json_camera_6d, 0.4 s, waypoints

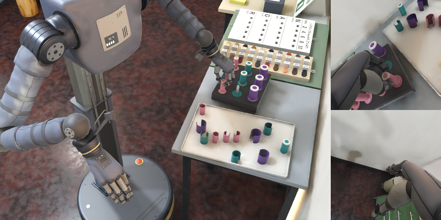R -148 220 1116, 3 69 72, 74 47 -48, 96, tips 15 -12 123, 21 106 124, 4 106 125, -13 107 122, -28 104 102. L 259 -126 1685, 4 72 69, -89 -28 35, 13, tips 16 -32 125, 24 -62 125, 6 -60 125, -10 -43 56, -22 -42 51. Base. Camera 1234, -3 -69 -72
{"right": {"position": [-0.148, 0.220, 1.116], "rotation": [0.668, -0.548, 0.503, 0.744, 0.467, -0.479], "gripper": 0.096, "thumb": [0.015, -0.012, 0.123], "index": [0.021, 0.106, 0.124], "middle": [0.004, 0.106, 0.125], "ring": [-0.013, 0.107, 0.122], "little": [-0.028, 0.104, 0.102]}, "left": {"position": [0.259, -0.126, 1.685], "rotation": [-0.447, 0.635, -0.629, -0.893, -0.285, 0.348], "gripper": 0.013, "thumb": [0.016, -0.032, 0.125], "index": [0.024, -0.062, 0.125], "middle": [0.006, -0.060, 0.125], "ring": [-0.010, -0.043, 0.056], "little": [-0.022, -0.042, 0.051]}, "base": [0.000, 0.000, 0.000]}

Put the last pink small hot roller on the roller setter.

{"right": {"position": [-0.148, 0.221, 1.116], "rotation": [0.668, -0.548, 0.504, 0.744, 0.467, -0.479], "gripper": 0.096, "thumb": [0.015, -0.012, 0.123], "index": [0.021, 0.106, 0.124], "middle": [0.004, 0.106, 0.125], "ring": [-0.013, 0.107, 0.122], "little": [-0.028, 0.104, 0.102]}, "left": {"position": [0.260, -0.126, 1.685], "rotation": [-0.463, 0.630, -0.624, -0.885, -0.296, 0.358], "gripper": 0.017, "thumb": [0.016, -0.030, 0.125], "index": [0.024, -0.065, 0.125], "middle": [0.006, -0.062, 0.125], "ring": [-0.010, -0.043, 0.056], "little": [-0.022, -0.042, 0.051]}, "base": [0.000, 0.000, 0.000]}
